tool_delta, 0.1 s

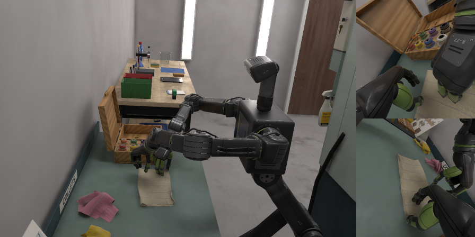R -16 773 1353, -1 100 0, -53 0 -85, 39, tips 15 20 125, 24 73 126, 6 74 125, -10 41 65, -21 39 60. L -115 731 1296, -1 100 0, 75 1 -66, 32, tips 15 -23 124, 24 -70 126, 7 -70 125, -10 -40 66, -21 -40 60. Base. Camera 792, 2 35 94, 100 -7 0

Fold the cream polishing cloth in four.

R500502503500500500499t500499500i500501500m500500500r500499500l500500500 L500500500t500500500i500500500m500500500r500500500l500500500 B500500500
